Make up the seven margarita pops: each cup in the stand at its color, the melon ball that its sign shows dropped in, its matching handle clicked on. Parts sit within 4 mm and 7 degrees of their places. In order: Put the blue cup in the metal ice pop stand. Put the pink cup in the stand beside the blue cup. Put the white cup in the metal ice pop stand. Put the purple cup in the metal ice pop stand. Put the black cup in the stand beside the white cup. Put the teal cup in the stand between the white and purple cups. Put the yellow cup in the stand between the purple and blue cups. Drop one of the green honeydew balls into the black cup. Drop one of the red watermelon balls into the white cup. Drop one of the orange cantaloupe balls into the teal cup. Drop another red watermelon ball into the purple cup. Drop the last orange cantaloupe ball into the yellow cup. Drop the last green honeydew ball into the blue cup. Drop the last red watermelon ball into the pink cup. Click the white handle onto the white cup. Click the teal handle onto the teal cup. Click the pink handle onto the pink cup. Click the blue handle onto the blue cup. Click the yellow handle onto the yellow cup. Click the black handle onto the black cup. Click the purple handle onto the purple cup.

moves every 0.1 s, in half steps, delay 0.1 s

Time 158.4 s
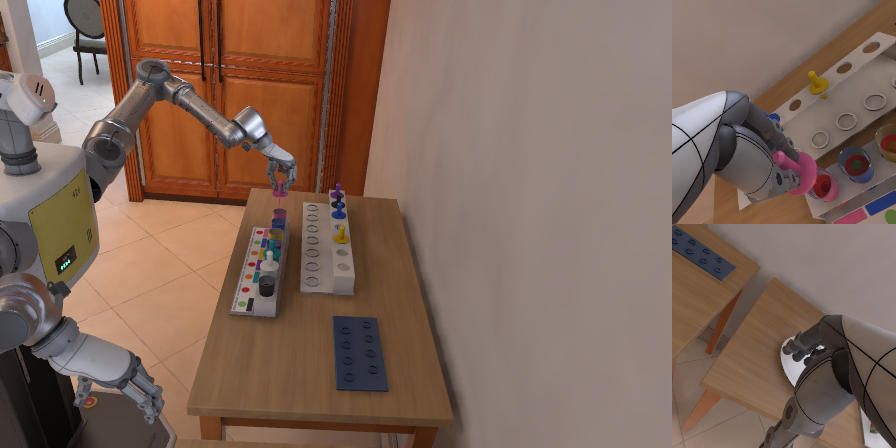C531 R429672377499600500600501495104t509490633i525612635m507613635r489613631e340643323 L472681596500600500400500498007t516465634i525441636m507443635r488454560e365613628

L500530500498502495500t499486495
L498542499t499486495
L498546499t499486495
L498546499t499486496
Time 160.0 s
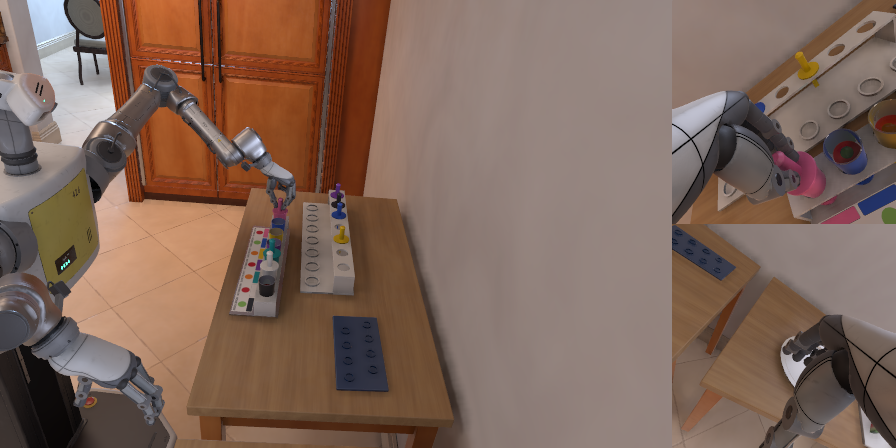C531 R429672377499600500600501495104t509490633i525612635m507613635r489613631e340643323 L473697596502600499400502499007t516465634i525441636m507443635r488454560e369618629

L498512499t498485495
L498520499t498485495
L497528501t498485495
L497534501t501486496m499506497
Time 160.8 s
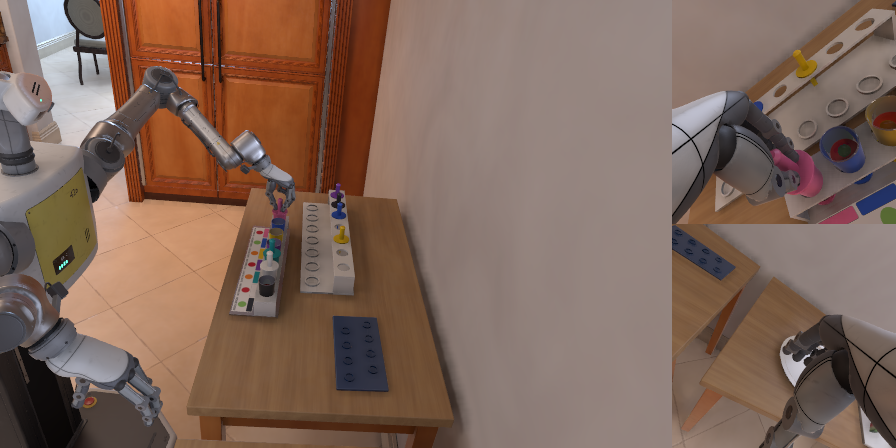C531 R428672376500600500600500495104t509490633i525612635m507613635r489613631e340643323 L472699595503600500400503499006t516465634i525442635m506444634r488454560e370619629

L500514504t501485496
L501500503t501485496
L499488502t501485496
L497482501t501486496
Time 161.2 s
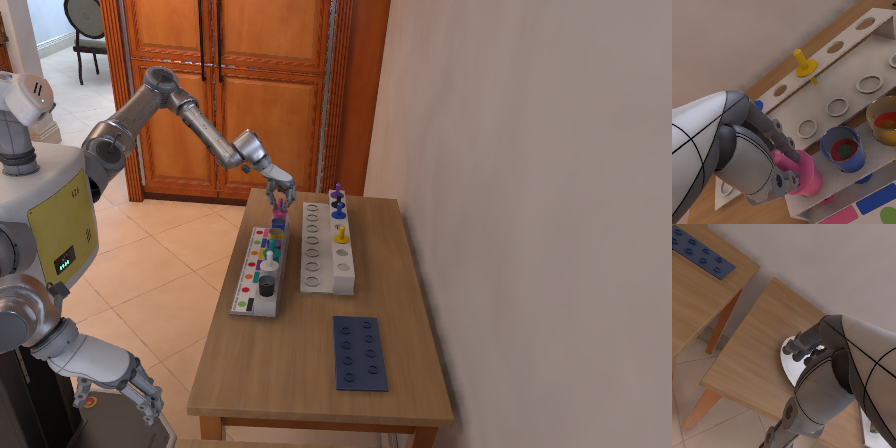C531 R429673377499600500600501495104t509490633i525612635m507613635r489613631e340643323 L473699596502600499400502499006t516465634i526443635m506444634r488454560e369619629

L496484500t501486496
Lt501486496
Lt501486496
Lt501486496
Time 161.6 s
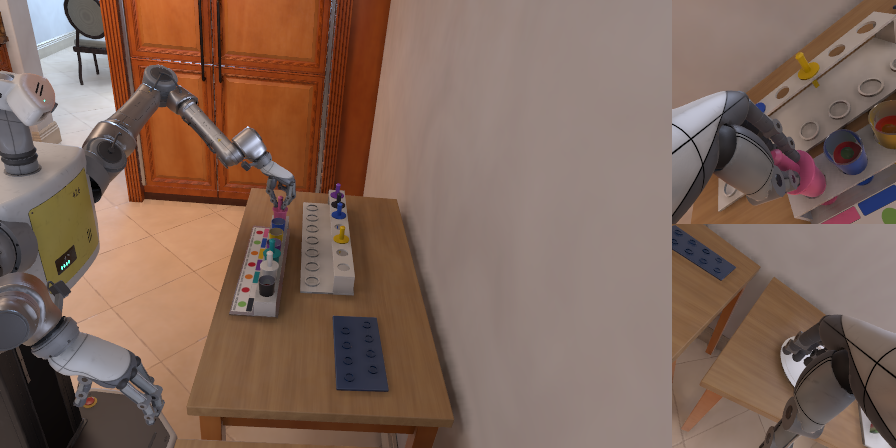C531 R428672377500600500600500495104t509490633i525612635m507613635r489613631e340643323 L473697596502600499400502499006t516465634i527442635m506443635r488454560e368618629

Lt501486496
Lt501486496
Lt501486496
Lt501486496
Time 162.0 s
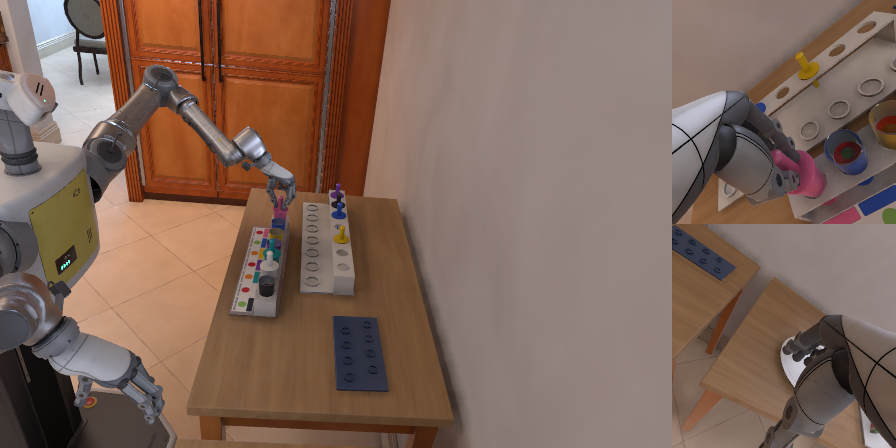C531 R429672377499600500600501495104t509490633i525612635m507613635r489613631e340643323 L473697596502600499400502499006t516465634i526442635m506443634r488454560e368618629

L498498499497500503500
L497500501
hold
L498504499
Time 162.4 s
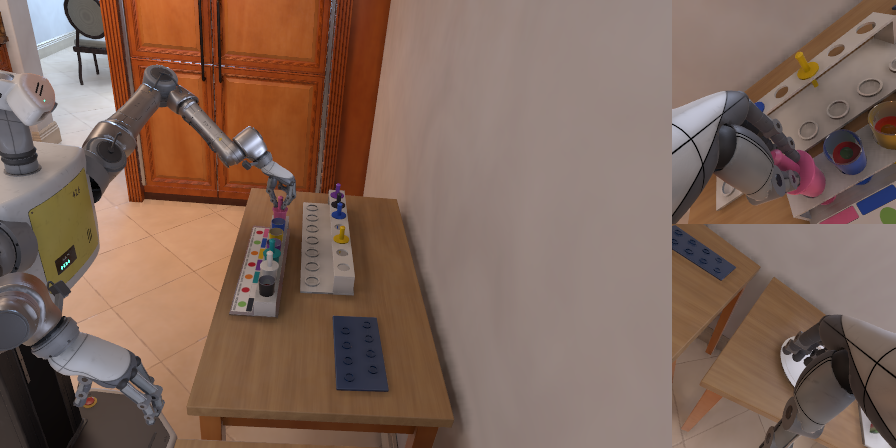C531 R429672377499600500600501495104t509490633i525612635m507613635r489613631e340643323 L473697596501600498400501499006t516465634i526442635m506443634r488454560e369618629

L498510499
L498510499
hold
hold
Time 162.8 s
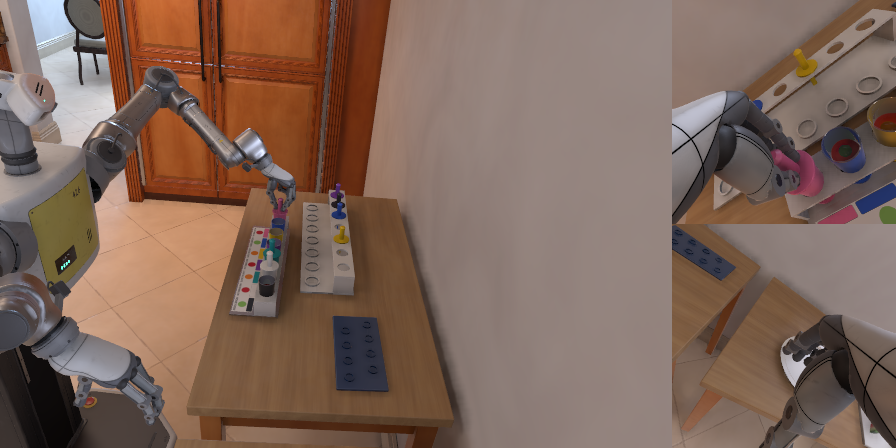C531 R429672377499600500600501495104t509490633i525612635m507613635r489613631e340643323 L473699596501600498400501499006t516465634i526442635m506443634r488454560e369619629

Lt501489497i498506498m500505498
L497500501t500496499i499502499m500502499
Lt500501500i500499500m500499500
hold
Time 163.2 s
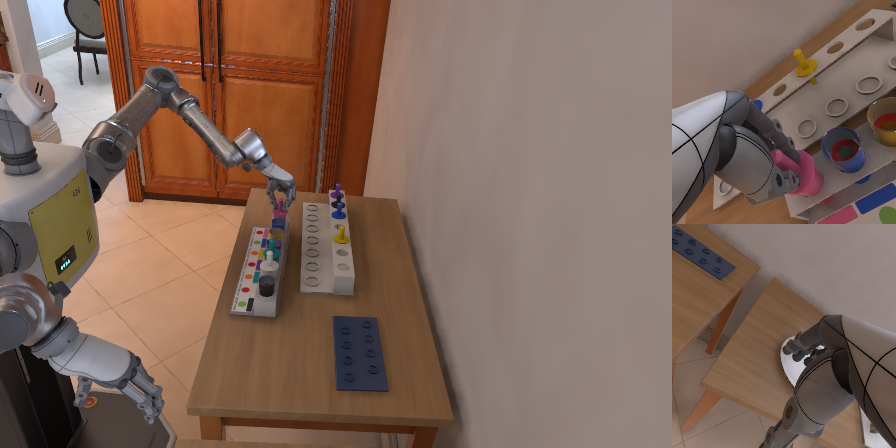C531 R429672377499600500600501495104t509490633i525612635m507613635r489613631e340643323 L473699596501600498400501499007t516466634i526442636m506443635r488454560e369619629

Li500499500m500499500
L498500499t500501500i500499500m500499500
Lt500503500i500497500m500497500
Lt499507500i500491500m500490500r500501503
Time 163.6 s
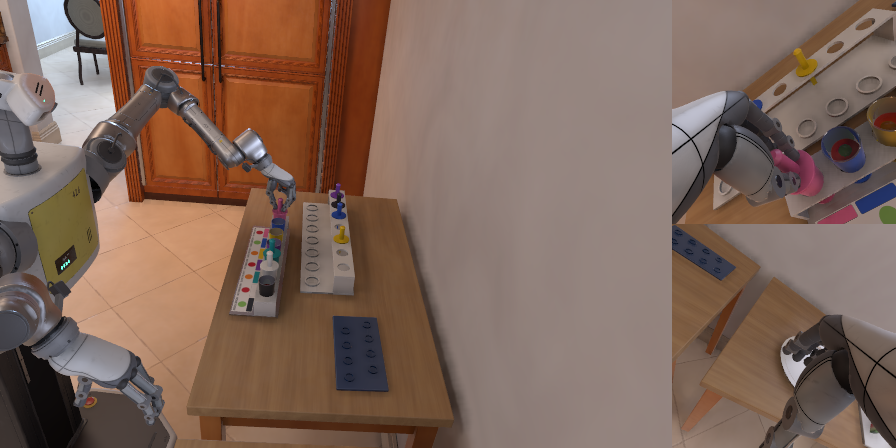C531 R429672377499600500600501495104t509490633i525612635m507613635r489613631e340643323 L473699596501600498400501499010t516467634i527440636m506442635r488454560e369619629

Lt499509500i499485499m500485500r500501506
Lt498510500i499483499m501485500
Lt499508500i499489500m501489501r501501506
Lt499504500i500496501r501501505
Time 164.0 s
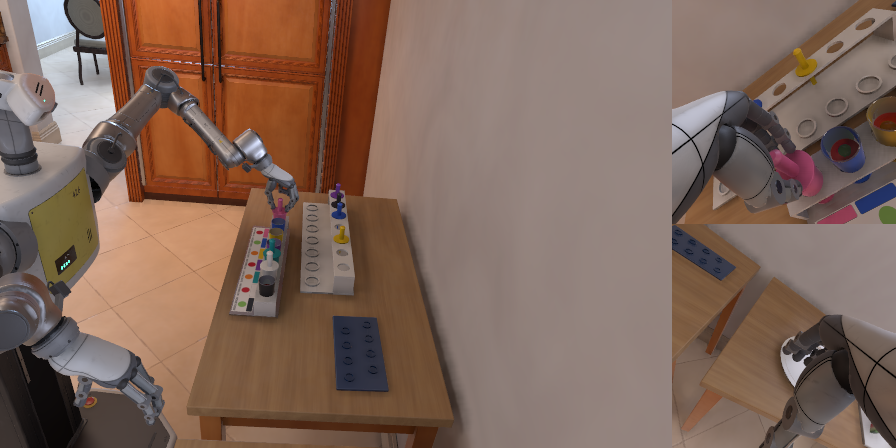C531 R429672377499600500600501495104t509490633i525612635m507613635r489613631e340643323 L473699596501600498400501499034t514477634i526426635m506427635r488455565e369619629

Lt500501500r500501504
Lt500498500
Lt500497500r500501501
hold
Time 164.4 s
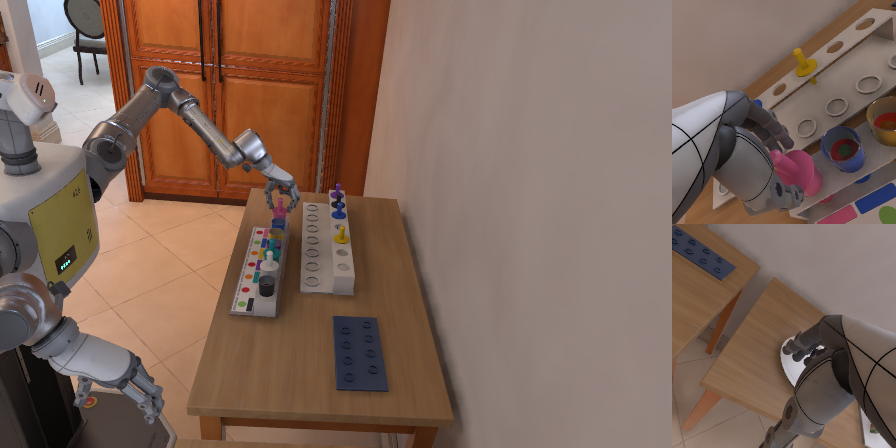C531 R429672377499600500600501495104t509490633i525612635m507613635r489613631e340643323 L473699596501600498400501499042t514480634i526422636m507421636r489456570e369619629

hold
Lt500499500
L497496501
L497482501
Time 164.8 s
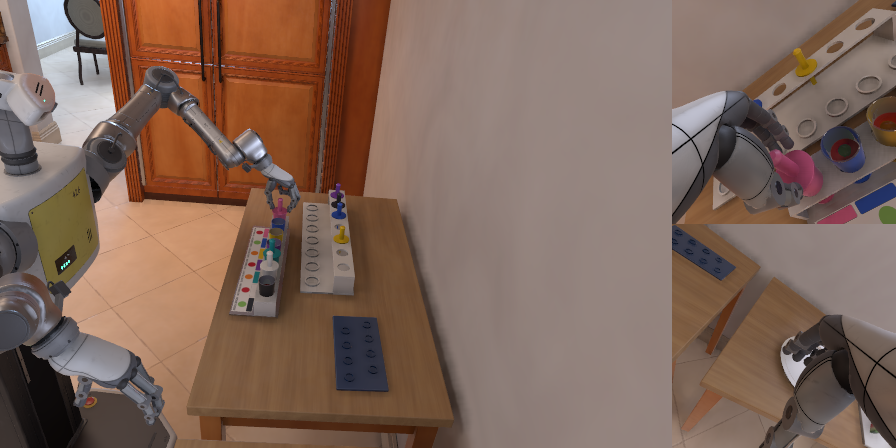C531 R429672377499600500600501495104t509490633i525612635m507613635r489613631e340643323 L473699596501600498400501499040t514478634i526422636m507421636r489457571e369619629

L498462499
L500436500
L506418501
L522422505
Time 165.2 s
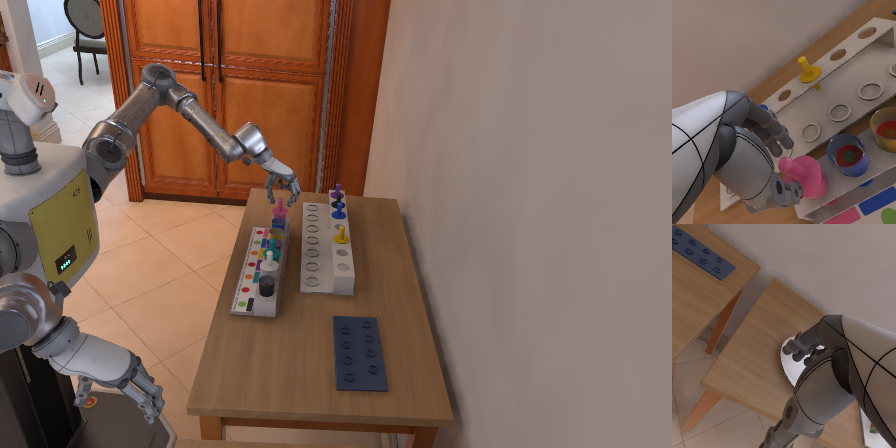C531 R429672377499600500600501495104t509490633i525612635m507613635r489613631e340643323 L473694596501600498400501499040t514477634i526422636m507421636r489457571e367616629

L541438512
L566470519502498501500e557522499
L586500523502496501500
L594520525
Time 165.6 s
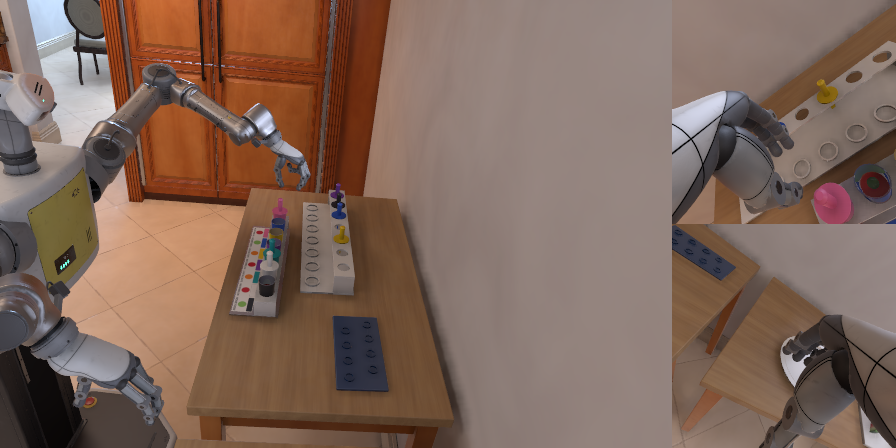C531 R428672377500600500600500495104t509490633i525612635m507613635r489613631e340643323 L482679598500600498400500499040t514477634i526422636m507421636r489457571e372617628

L593532527503498499500
L593532527
L591534526503498497500
L588532524503496497500
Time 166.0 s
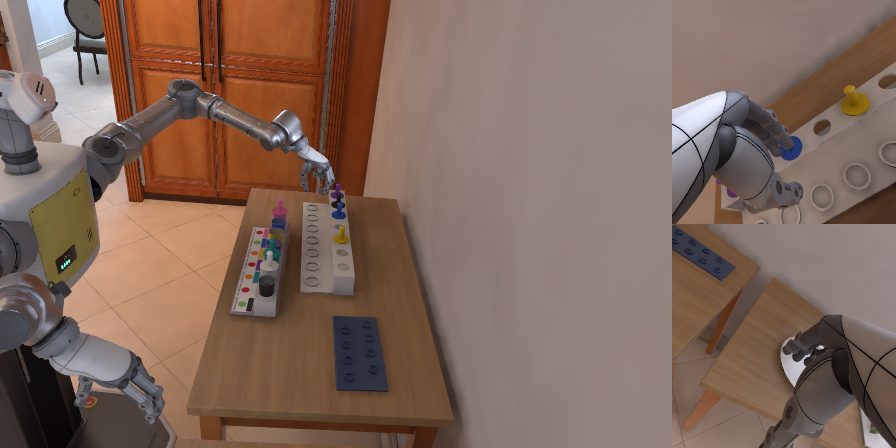C531 R429672377499600500600501495104t509490633i525612635m507613635r489613631e340643323 L502685604499600498400499497040t514477634i526422636m507421636r489457571e391627626

L580530523
L562522519503498499500
L540516514
L519506506
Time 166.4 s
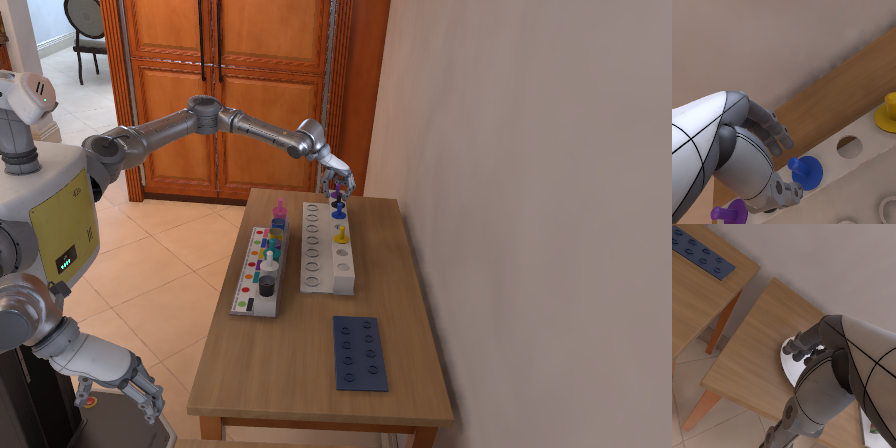C531 R429672377499600500600501495104t509490633i525612635m507613635r489613631e339643323 L518691608499600499400499496040t514477634i526422636m507421636r489457571e406635620

L504500502
L497498501
hold
L497502501t500499500i500503500m500502500
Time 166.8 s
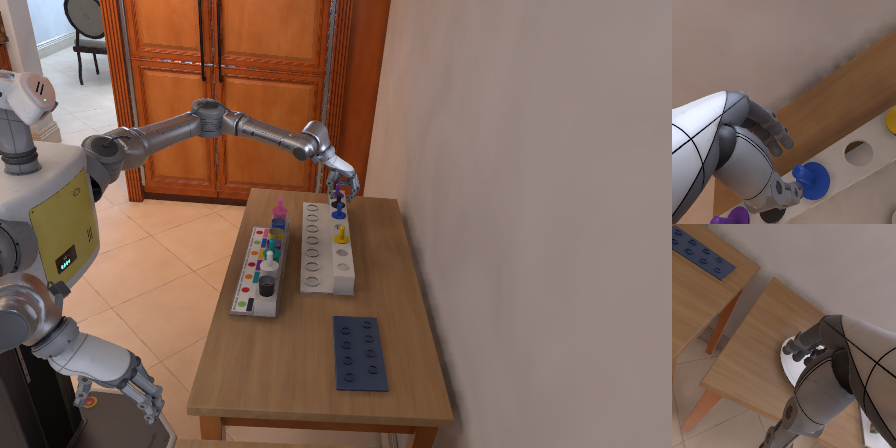C531 R428672377499600500600501495104t509490633i525612635m507613635r489613631e339643323 L522692609500600500400500496040t514477634i526422636m507421636r489457571e409637618

L497516501t501496500i500506500m500506500
L497530501i500506500
L497538501t501496500i500506500m500506500e503512497
L499538502t501496500i500506500m500506500
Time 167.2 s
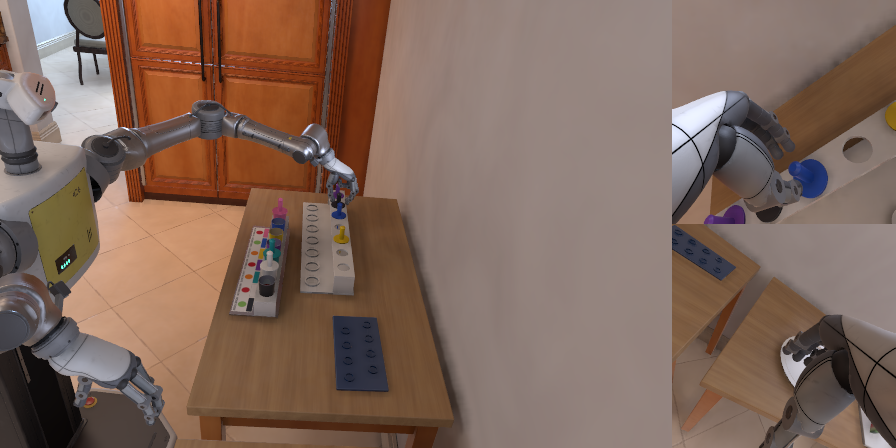C531 R429672377499600500600501495104t509490633i525612635m507613635r489613631e339643323 L522696610500600500400500496032t514474634i526427636m507426636r489457571e409638618

L498536499i500506500m500506500
L498532499t501496501i500506500m500506500
L497518501t501496501i500506500m500506500
L497504501t501495500i500506500m500506500
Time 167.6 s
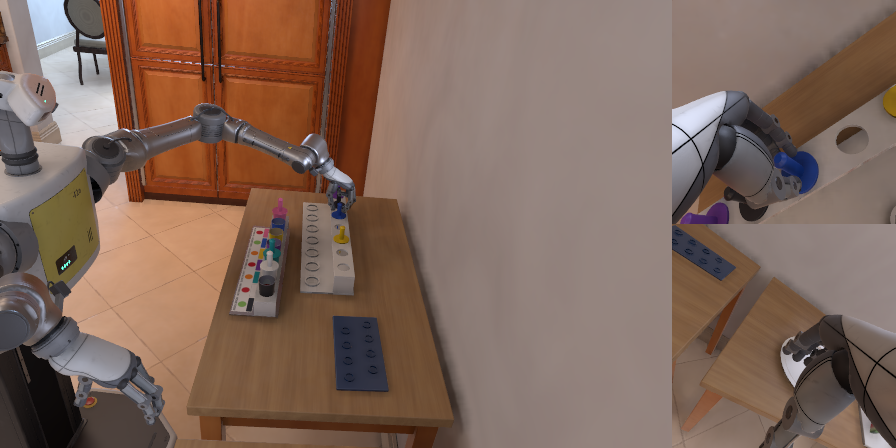C531 R429672377499600500600501495104t509490633i525612635m507613635r489613631e340643323 L522704610500600500400500496020t515470634i526434636m507434636r489457571e409641618

Lt501493500i500507500m500506500
Lt501494499i500501499m500506499
Lt501497500m500501500
Lt501494498i498507498m500503498
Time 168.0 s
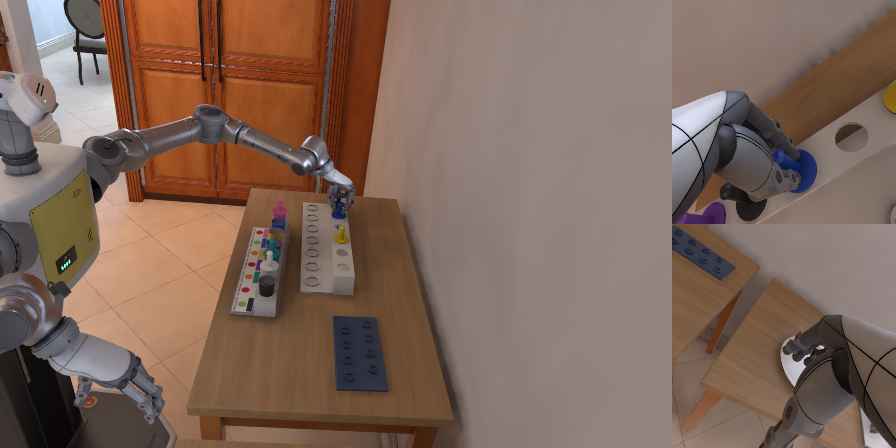C531 R429672377499600500600501495104t509490633i525612635m507613635r489613631e340643323 L522705610500600500400500496009t516465635i527439637m507440636r489457571e409641618

Lt501490497i498510498m499505497r500500497
L498496499t501490497m499506497
L498482499t501489497i498509497r500500497
L496464500t501490497i498508497m500504498r500500497
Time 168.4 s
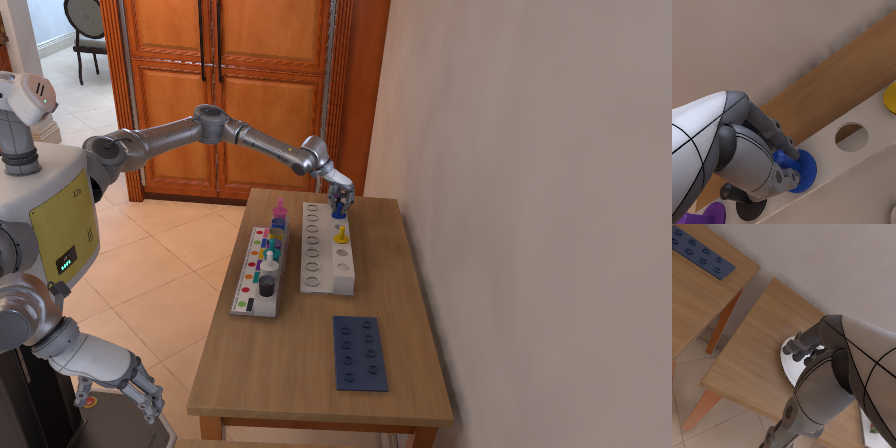C531 R429672377499600500600501495104t509490633i525612635m507613635r489613631e340643323 L522705610500600500400500495007t516464634i526440636m506441635r489457569e409641618

L496438500t501489496r500500497
L493420497t501489497r500500497
L482412487t501489497m500503499r500499497
L463416479t500489497r500499497
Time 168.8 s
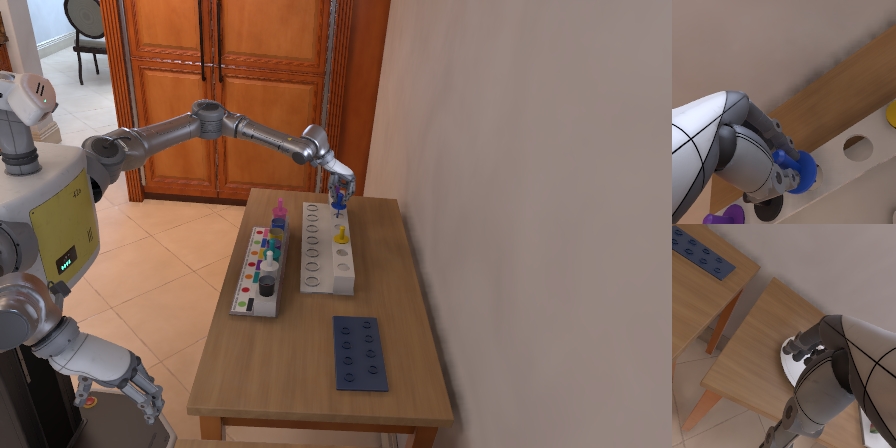C531 R429672377499600500600501495104t509490633i525612635m507613635r489613631e340643323 L522693610500600500400500495007t516464634i526440636m507442635r489457565e408637619

L442436468t501488496e459456519
L425458458500502500500t501487496i498508497m500504498r500499498
L415480451t501486496i498509497m500505498
L411494449499502502500t501485495m500505497r500499499
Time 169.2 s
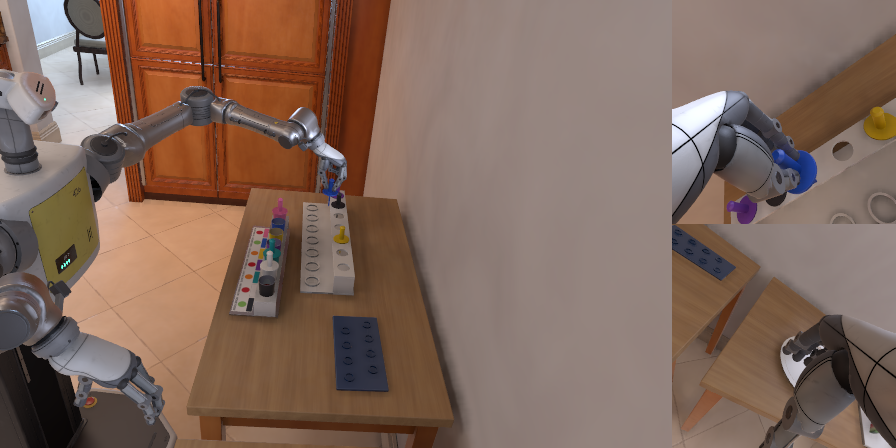C531 R429672377499600500600501495104t509490633i525612635m507613635r489613631e339643323 L511679603501600500400501496007t516464634i526440636m507441635r489456562e398628623

L412500447499502502500t501485495r500498499
L412502447t501486495i497510496
L409502448499502502500t500486495
L411500449t500486496
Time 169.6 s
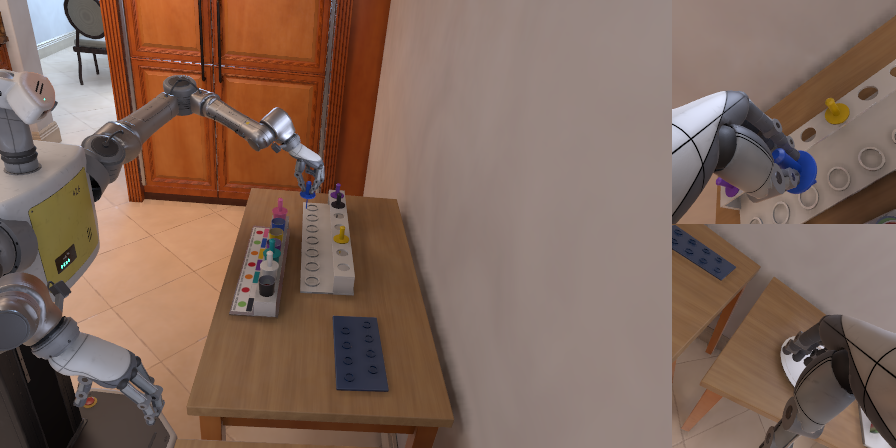C531 R429672377499600500600501495104t509490633i525612635m507613635r489613631e339643323 L494678593501600501400501497007t516463634i527440636m507441635r489454560e384622627

L419500455497504501500t500485496m499505498
L432502461t500485496
L455512473t500485495
L476518485t500485495
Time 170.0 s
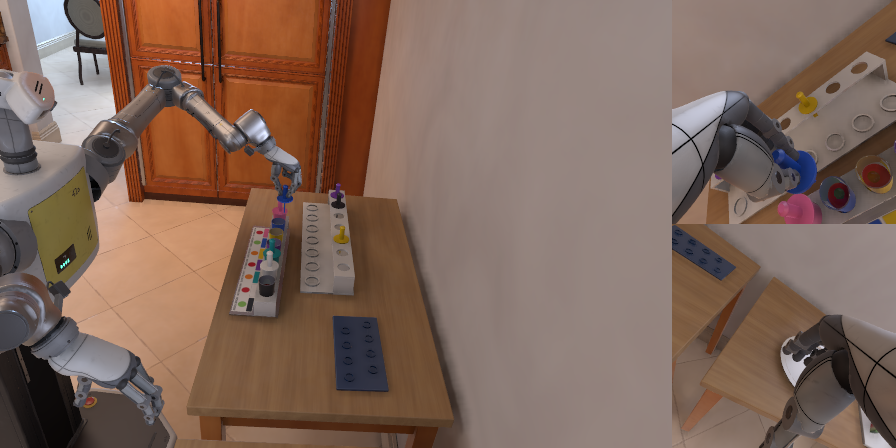C531 R428672377499600500600501495104t509490633i525612635m507613635r489613631e339643323 L475679582501600501400501499007t516464634i526440636m506442635r489453560e373617628

L489514495t500488496i498509497m500503499
L494504499499500502500t500490497i499508497
L496498500499500502500t499490497
Lt499490497i498508497
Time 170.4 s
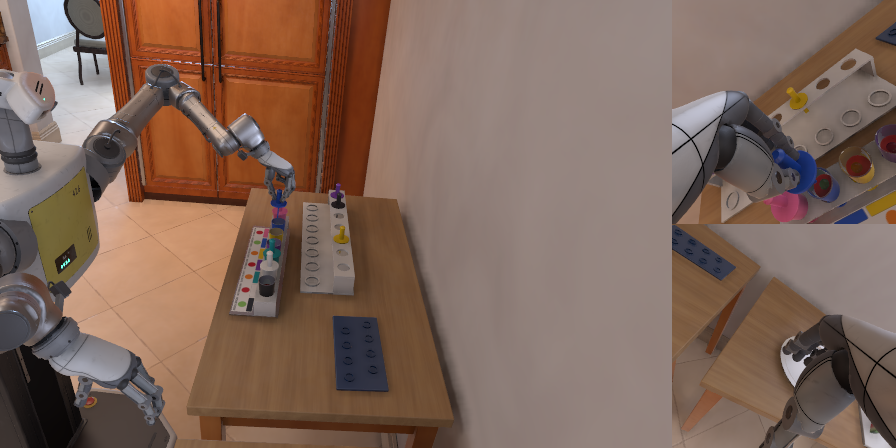C531 R429672377499600500600501495104t509490633i525612635m507613635r489613631e340642323 L472681580500600500400500499007t516463634i526440636m506441635r489453560e372616628

L498498499t499490497
L500500500t499490497
L500510500499500497500t499490497
L500524500500500496500t499490497m500503499
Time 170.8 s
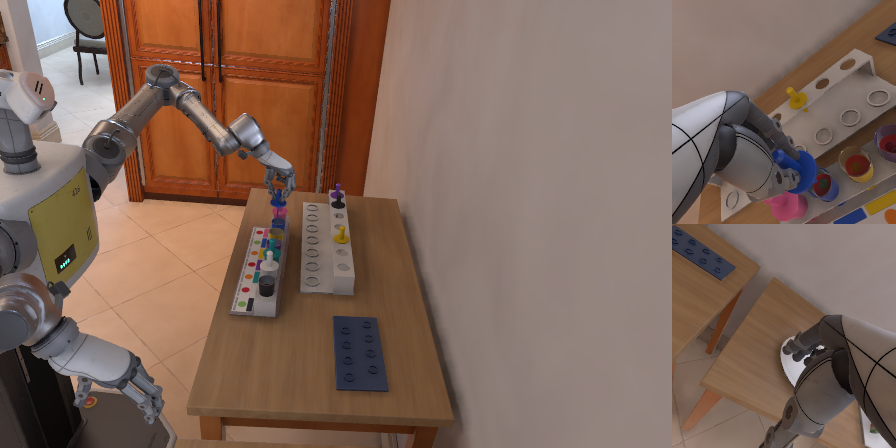C531 R429672377499600500600501495104t509490633i525612635m507613635r489613631e339643323 L472681580500600500400500499007t516464634i526440636m506441635r489453560e372616628

L498538499t499490497
L498548499t499490497
L500548500t499489497
L498542499t499489497
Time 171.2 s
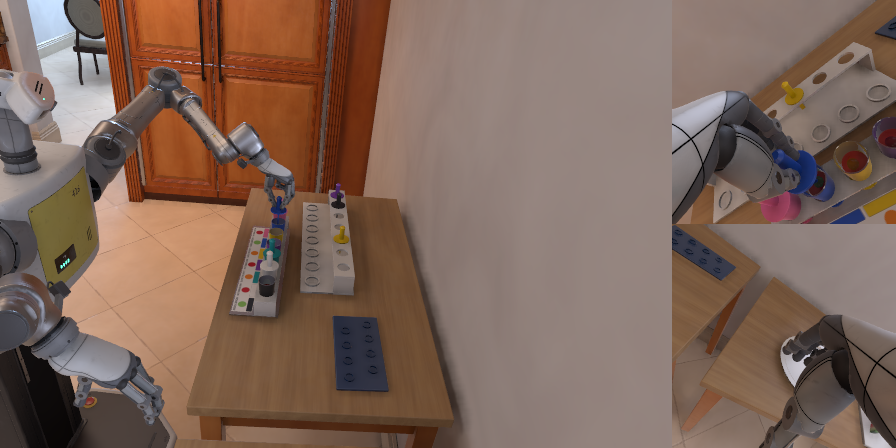C531 R428672377499600500600501495104t509490633i525612635m507613635r489613631e339643323 L472688580502600500400502499007t516464634i526440636m507441635r489453560e374619629

L497534501t499490497
L497524501499500497500t499489497
L497512501t499489497
Lt499489497
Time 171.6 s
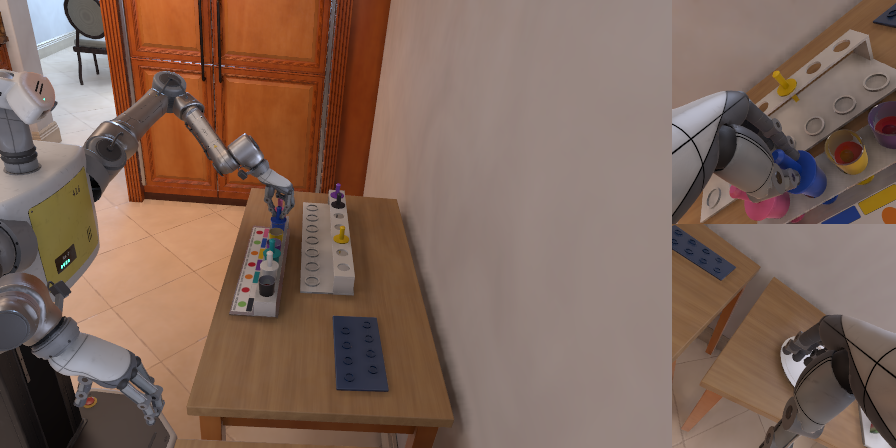C531 R429672377499600500600501495104t509490633i525612635m507613635r489613631e339643323 L473697580502600500400502499007t516464634i526440636m507441635r489453560e375622629

Lt499489497
L498500499t499489497
L498502499t499489497
L497508501t499489497
